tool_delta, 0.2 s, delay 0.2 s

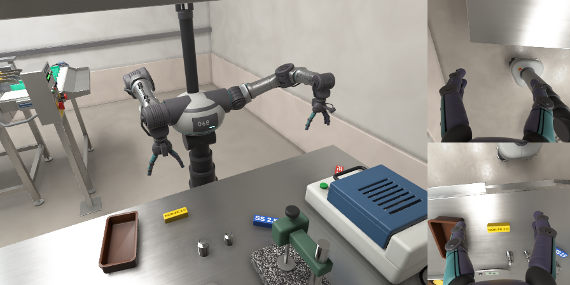R -171 472 645, 0 100 0, 92 0 38, 83, tips 0 -50 96, 8 49 97, -8 49 97. L 378 507 931, 1 100 -4, -93 -1 -36, 83, tips 0 48 96, 8 -47 97, -8 -47 97. Camera 593, -3 52 86, 100 6 0

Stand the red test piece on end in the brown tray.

R500500500 L590514492491539522473t500485500i500513500m500513500
